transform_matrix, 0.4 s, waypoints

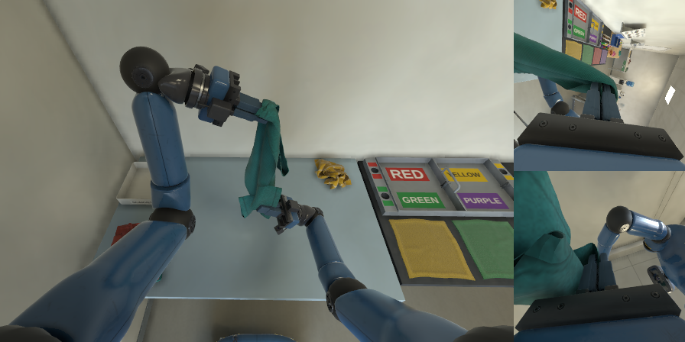R 480 -14 355, -14 82 56, -99 -16 0, 7. L 509 -13 670, 12 -88 -46, -3 -46 89, 7. Base. Head 0 50. Camera 108 0 963, 64 0 -77, 0 -100 0
right matrix: -0.092 -0.986 -0.137 0.480 0.555 -0.165 0.816 -0.014 -0.827 -0.001 0.562 0.355; gripper: 0.007
left matrix: 0.993 -0.025 0.119 0.509 0.094 -0.462 -0.882 -0.013 0.077 0.887 -0.456 0.670; gripper: 0.007
base: 0.000 0.000 0.000
head: 0.000 0.871

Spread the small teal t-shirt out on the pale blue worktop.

right matrix: -0.186 -0.978 -0.098 0.477 0.521 -0.183 0.834 -0.034 -0.833 0.104 0.544 0.370; gripper: 0.005
left matrix: 0.991 -0.011 0.134 0.516 0.114 -0.462 -0.879 -0.005 0.072 0.887 -0.457 0.658
head: 0.000 0.873
